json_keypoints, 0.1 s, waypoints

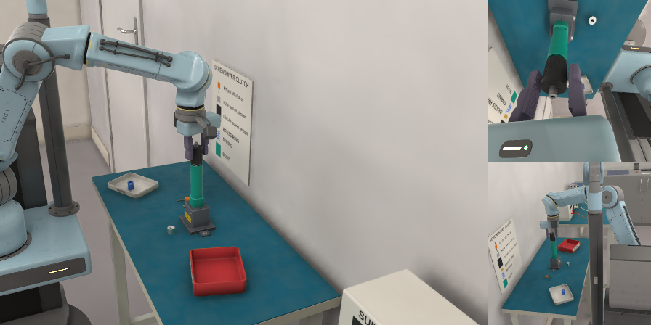R 307 449 202, -1 -1 -100, 32 -95 0, 37. Base. Camera 1323 72 669, -81 42 -41, 44 90 3
{"arm": {"points": [308.5, 450.1, 322.2, 298.0, 476.2, 202.1, 316.4, 422.5, 202.3]}, "base": [0.0, 0.0, 0.000]}

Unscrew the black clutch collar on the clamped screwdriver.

{"arm": {"points": [300.9, 448.7, 322.1, 302.4, 476.6, 202.0, 297.1, 420.1, 202.3]}, "base": [0.5, 0.0, 0.001]}
